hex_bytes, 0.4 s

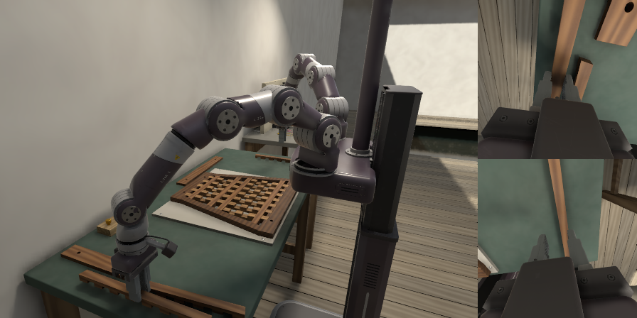R 250 434 1578, 0 100 0, 39 0 92, 34. L -228 523 545, 0 100 0, 39 0 92, 21. Base. Camera 566, 0 33 94, 100 -1 0

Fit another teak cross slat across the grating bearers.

7FD804801800800800A2A845B735C78007E05ADFEC800800800
